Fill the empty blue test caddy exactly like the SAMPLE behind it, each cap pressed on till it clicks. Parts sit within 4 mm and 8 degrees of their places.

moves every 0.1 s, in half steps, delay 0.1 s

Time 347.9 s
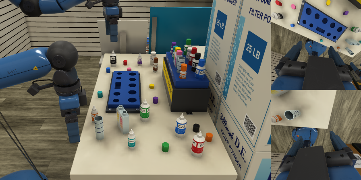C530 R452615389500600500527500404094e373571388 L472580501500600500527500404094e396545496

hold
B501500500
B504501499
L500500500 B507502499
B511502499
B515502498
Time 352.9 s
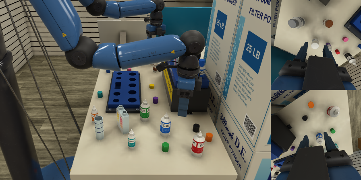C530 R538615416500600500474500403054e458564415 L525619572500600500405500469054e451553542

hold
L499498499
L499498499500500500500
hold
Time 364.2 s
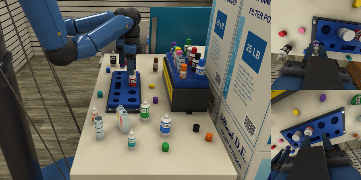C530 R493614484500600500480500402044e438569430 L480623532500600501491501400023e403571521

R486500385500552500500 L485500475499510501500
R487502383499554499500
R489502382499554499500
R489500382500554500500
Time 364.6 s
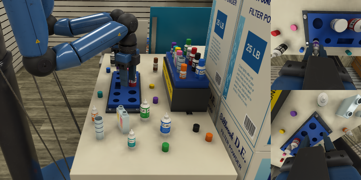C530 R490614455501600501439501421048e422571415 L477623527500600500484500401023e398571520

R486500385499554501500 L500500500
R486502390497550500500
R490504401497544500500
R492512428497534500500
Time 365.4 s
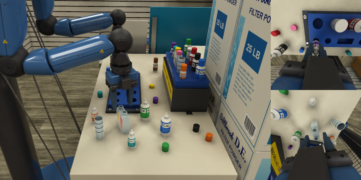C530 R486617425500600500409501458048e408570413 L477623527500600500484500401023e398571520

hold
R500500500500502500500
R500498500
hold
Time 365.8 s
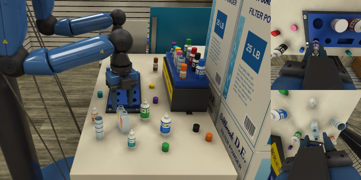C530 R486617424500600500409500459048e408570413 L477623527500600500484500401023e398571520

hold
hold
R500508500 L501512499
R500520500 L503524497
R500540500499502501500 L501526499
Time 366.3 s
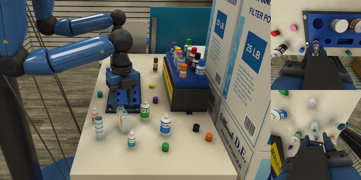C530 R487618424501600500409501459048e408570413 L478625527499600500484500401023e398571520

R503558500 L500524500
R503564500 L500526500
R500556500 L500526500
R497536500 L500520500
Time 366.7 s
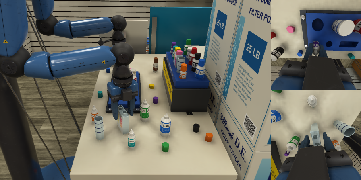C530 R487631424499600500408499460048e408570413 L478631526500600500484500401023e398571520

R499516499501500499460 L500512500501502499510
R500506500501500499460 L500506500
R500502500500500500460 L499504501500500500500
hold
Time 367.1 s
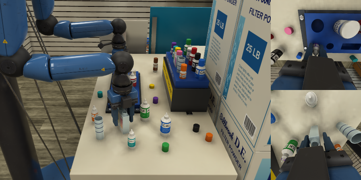C530 R487635424500600500408500460048e408570413 L478633526500600501483501401023e398571520

R501498501500500500466 L500502500
hold
hold
R499488501 L500488500
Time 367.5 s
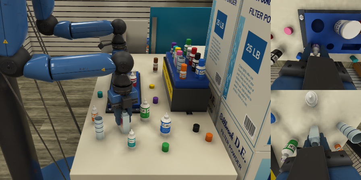C530 R487635425500600500408500460029e408570413 L478634527500600501483501401033e398571520

R498474509500502500500 L500474500
R496456529500506500500 L497450500
R493446553500508500500 L499434501
R490458583500512500500 L500444503500502500500
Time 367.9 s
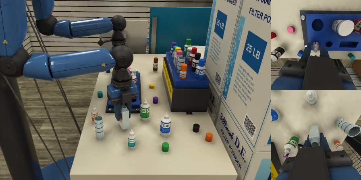C530 R486628429500600500407500463029e408570411 L478625526500600501483501401033e398571520

R487476607500518500500 L505462507500508500500
R485490618501520501500 L511482518499526501500
R485498621501520501500 L516496530499544501511
R485502621501520501500 L522500541500558500500
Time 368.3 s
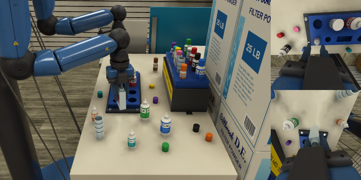C530 R483623452501600499403500475029e417571411 L479618529500600500469500405033e401571521

R483502623501520501500 L528502550500568500500
R483500623501520501500 L528512552500572500500
R485498618503520500500 L527526554501574499500
R487500601503518500500 L525546550501570499500
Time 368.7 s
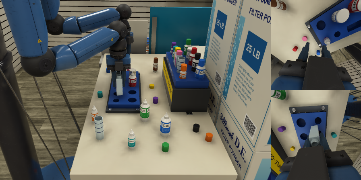C530 R480623476500600499401500488029e426571418 L484620539500600500431500428044e407571522

R490500577501512501500 L522560544500564500500
R494500548501508501500 L519554533501548499500
R498498523 L511538521501532499500
R499498507 L505520510503516500500
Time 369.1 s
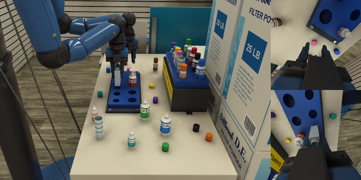C530 R478623494500600499400500499029e432570429 L490632549500600500405500470044e414570525

L501506501
hold
L500500500500500500500
R500500500
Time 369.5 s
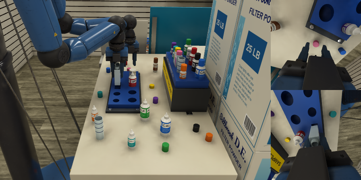C530 R478623494500600500400500499029e433570429 L490634550500600501403500474044e414570525

hold
hold
L499498499
R499500499 L499500499
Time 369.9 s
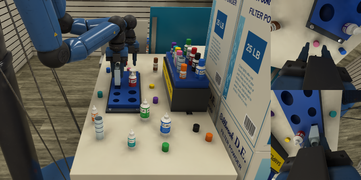C530 R478623494500600500400500499029e433570429 L490634550500600500403500474044e414570525

R500510500500502500500 L497506500
R500520500 L499514501
R500524500 L499526501
R500526500 L499532501499500499500
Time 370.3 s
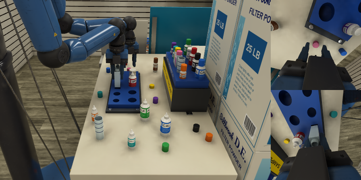C530 R478626494500600500400500500029e433570429 L490636550500600500403500474044e414570525

R500526500 L499526501
R500524500 L500514500
R499520499
R499514499500500500510 L499500499500500500460
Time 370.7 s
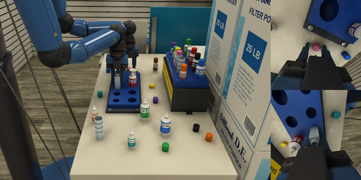C530 R478633494500600500400500500029e432570429 L490641550501600500403500474044e415570525

R500508500500500500508 L499500499500500500460
L500500500500500500460
L500500500
L500500500500500500460
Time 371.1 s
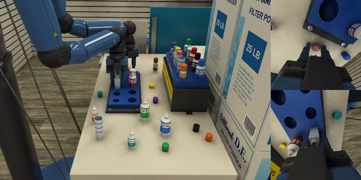C530 R478634494500600500400500500037e433570429 L490641550501600500403501474026e415570525

hold
R499496499
R499488499
R500474500 L500498500
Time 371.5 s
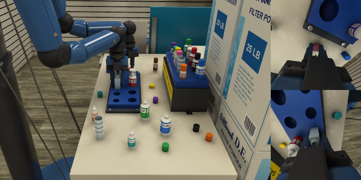C530 R478632494500600500400500500037e432570429 L490641550501600500403501474023e415570525

R500448500 L500492500
R500428500 L500478497
R501432496500498500500 L498452487
R501448487499490499507 L493426472
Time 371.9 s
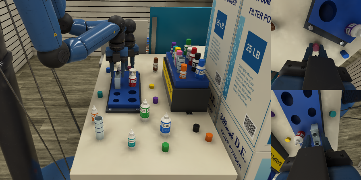C530 R478619494500600500400500499037e433570429 L490636549501600500403501474023e413570525

R505472464497474500500 L487414443
R510490441497456500500 L480414415
R513498423496440499500 L476430395
R517500410496430499500 L476454384
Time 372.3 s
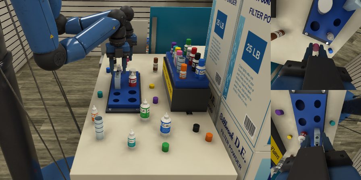C530 R480615482501600498405500468044e429571423 L486618532501600500403501474023e407571521

R518500406496426499500 L476476381
R518500406496426496500 L476492384
R518500406496424496500 L476500386
R518500406496424496500 L478500391
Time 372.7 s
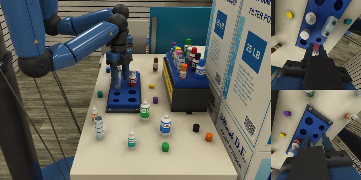C530 R484615461504600497438500421044e421571413 L481615507501600501403501474023e403571520

R520500407497426494500 L480500406
R518500406497426494500 L485502427
R518500406497424494500 L492502455
R518500408497424494500 L496500480
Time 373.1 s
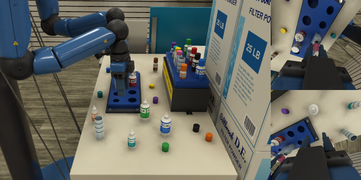C530 R488615440509600500491501400044e410570410 L478615491501600500403501474023e404571519

R518500411498426496500
R520500413500428494500 L499500499
R517500413500430494500
R517500413498430496500
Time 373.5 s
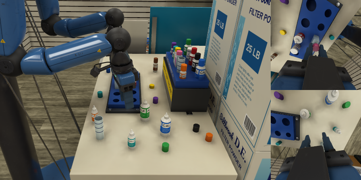C530 R492615420511599506545501411044e406570415 L477615490501600500403500474023e404571519

R516502414500430497500
R516504417501432496500
R514514434500448497500
R509524457500466500500
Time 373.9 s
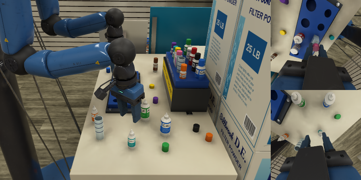C530 R494616405509599512580500439044e412571418 L477615490501600500403500474023e404571519

R505520477500480500500
R502510491499492499500
hold
hold
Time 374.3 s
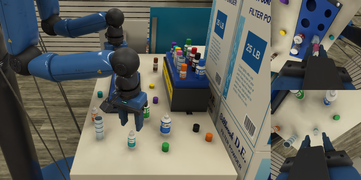C530 R495620400508599513587500450044e415571418 L477615490501600500403500474023e404571519

hold
R500506500 L504508501
R500516500 L506518503
R500534503 L503520503
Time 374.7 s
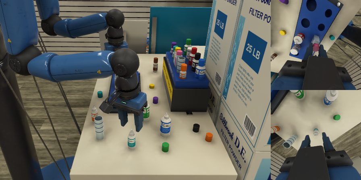C530 R495621400508599513587500450044e415571418 L478617490500600500403500474023e404571519

R500548503 L500520500
R499550501 L497526500
R499544499500500500500 L500528500
R500530500 L499522501
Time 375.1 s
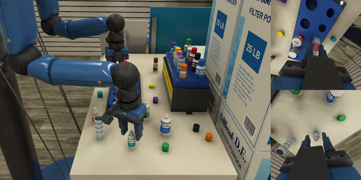C530 R495632401508599513587500450044e415571418 L478621490501600500403501474024e404571519

R503516500 L499516501
L499500501
L499484501
L501482501
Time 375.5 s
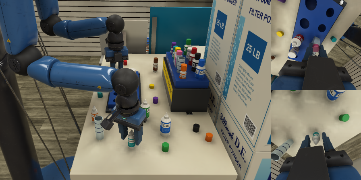C530 R495634400508599513587500450044e415571418 L478620490501600499403500474023e404571520

hold
hold
hold
hold
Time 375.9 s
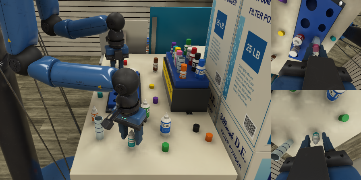C530 R495634400508599513587500450044e415571418 L478619490501600499403500474023e404571519

hold
R500500500500500500460 L500506500
R500500500500500500460 L500512500500500500510
R499500501500500500460 L500510500
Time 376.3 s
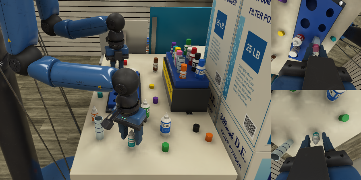C530 R495634400508599513587500450043e415571418 L478620490500600499403500474023e404571520

hold
R500500500500500500472
R500498500 L500496500
R500490500 L500486500
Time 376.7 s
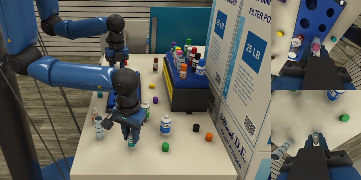C530 R495634401508599513587500450024e415571418 L478621490501600499403500474033e404571520

R500476503 L500476500
R498448514500498500500 L499472501
R495422533500494500500 L500476508501496501508
R489410563500492500500 L502486531501486501500
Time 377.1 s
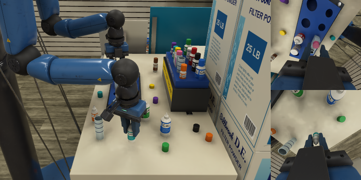C530 R495623404508599513587499452024e413571418 L478615491500600500404500473033e405571519

R486410593501488501500 L504496558500474500500
R483426611501484501500 L506500589500460500500
R480446620501484501500 L510498611501448499500
R480472623501484501500 L510500623501444499500
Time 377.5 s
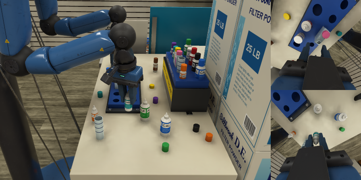C530 R491607427506599513592499461024e411571414 L480614509500600500416500446041e402571521

R483490623503482500500 L510500626500442500500
R483498623503482500500 L510498626501442501500
R482500624503484500500 L509502627503442500500
R482500624501484501500 L510516628503440500500
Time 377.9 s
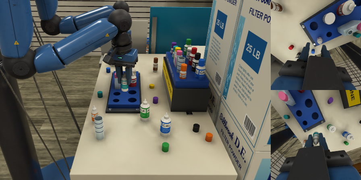C530 R487606454505599513596499473024e416571412 L482615537500600500447500415041e405571521

R480500623503482503500 L512530627503440500500
R481500626504482501500 L510552623503444500500
R481500626503484500500 L508566613501450501500
R480498623501484501500 L507558585501462501500
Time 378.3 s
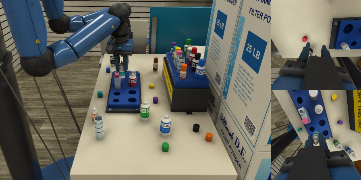C530 R484606478503599515599499484024e424571416 L483623561500600500483500401041e411571525

R480500623501484501500 L504542555503474500500
R483504617501484501500 L503522527501486499500
R484512607503484500500 L500506508
R486534581501488499500
